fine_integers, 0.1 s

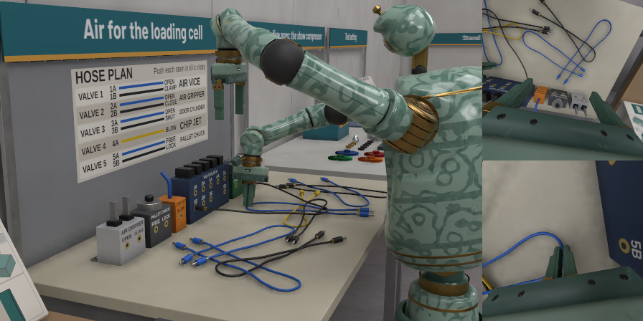R 631 -171 14, 0 21 -98, 100 -1 0, 5. L 517 218 360, 0 0 -100, 0 100 0, 110. Base. Camera -88 1547 532, 39 -90 -20, -92 -40 0
63063,-17087,1386,-21205,-20957,-2309,499,51690,21767,36030,13,-31407,2,11000,0,0,0

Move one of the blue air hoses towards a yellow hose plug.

62992,-17032,2768,-21185,-20956,-2275,10,51696,21758,36041,13,-31414,2,11000,20,7,3
